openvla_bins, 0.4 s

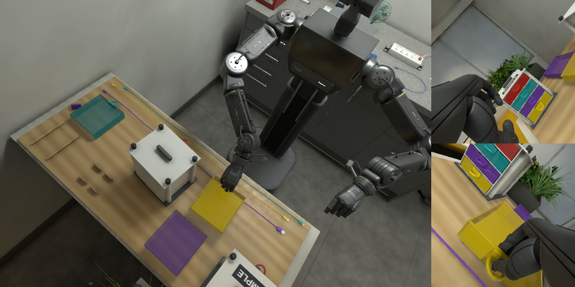R 58 173 1008, -19 61 77, -42 66 -62, 4, tips 12 29 105, 18 46 106, 4 45 105, -10 43 102, -23 40 91. L 352 213 813, -46 74 50, 68 -8 73, 15, tips 14 -20 90, 14 -59 91, 5 -37 62, -8 -34 55, -18 -33 50. Base. Camera 1010, 14 -50 -85

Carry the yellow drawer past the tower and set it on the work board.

127 130 127 128 127 128 0 128 128 128 128 128 128 128 128 128 128 129 128 127 128 128 128 128 128 128 128 128 48 128 128 128 128 128 128 128 128 128 128 128 128 128 128 128 128 128 128
